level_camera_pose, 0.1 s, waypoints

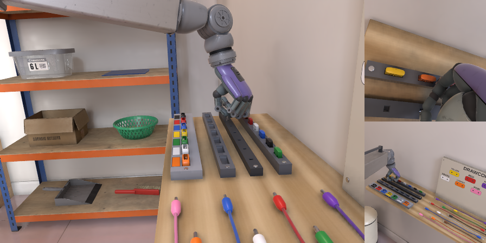R 100 195 682, -36 92 16, 81 39 -44, 0, tips 17 40 104, 20 53 102, 7 34 77, -8 29 69, -17 31 62. Base. Camera 212, -1 28 96, 100 5 0
R525549420464592516581539456000t500500500i500500500m500500500r500500500l500500500 B500500500

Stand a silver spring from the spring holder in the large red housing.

R525548421465592516581539456001t500503499i500498499r499500498l501500501 B499500500
